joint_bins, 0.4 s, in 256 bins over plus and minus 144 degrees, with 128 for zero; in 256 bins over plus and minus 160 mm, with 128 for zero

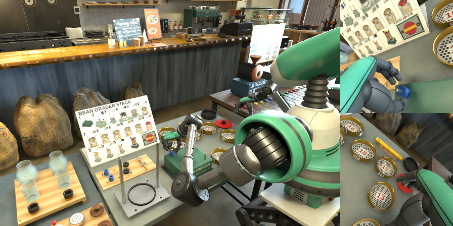R joints 21 31 -2 131 28 -101 22, 464 -248 218, 0 0 -100, 100 0 0, 96, tips 15 -12 123, 21 106 124, 4 106 125, -13 107 122, -28 104 102. L joints 39 28 -40 104 7 -95 61, 546 175 106, -1 5 -100, -91 -42 -1, 34, tips 15 -22 125, 24 -71 125, 6 -71 125, -10 -41 64, -22 -40 58. Torso joints 235. Base. Camera -212 717 790, 73 -51 -45, -56 -83 1

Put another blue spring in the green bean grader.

128 128 128 128 128 128 128 255 128 128 128 128 128 128 128 128 128 128 128 128 128 128 128 129 132 132 132 133 125 126 99 128 129 128 128 128 128 128 127 128 128 129 129 128 128 128 128 128 128 128
